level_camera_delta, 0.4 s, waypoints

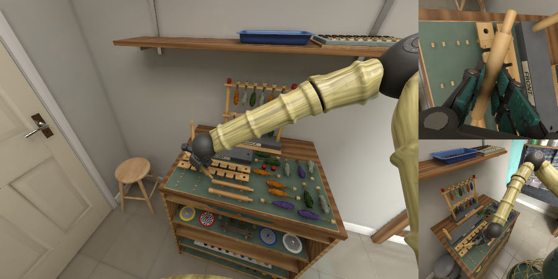R -49 528 522, -15 85 50, 67 -28 68, 20. Camera 646, 0 60 80, 100 0 0

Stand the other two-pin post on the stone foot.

R582470548537525526490
